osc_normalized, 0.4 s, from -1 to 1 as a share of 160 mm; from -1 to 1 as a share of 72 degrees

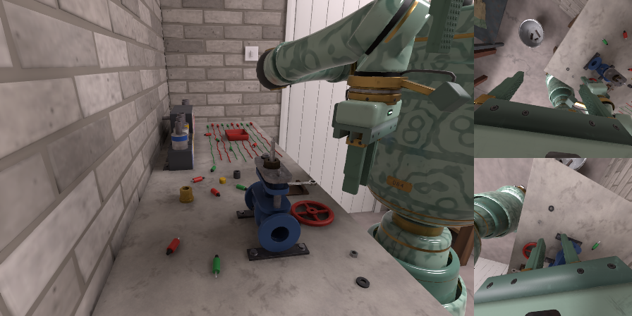R 447 78 170, 1 0 -100, 96 27 1, 32. L 513 231 356, 0 0 -100, 0 -100 0, 110. Base. Camera 771 288 334, -45 -82 -35, -88 48 0

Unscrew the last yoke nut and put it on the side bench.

[0.083, -0.481, 0.315, 0.004, 0.001, -0.388, 0.43, 0.000, 0.000, 0.000, 0.000, 0.000, 0.000, -1.00, 0.000, 0.000, 0.000]
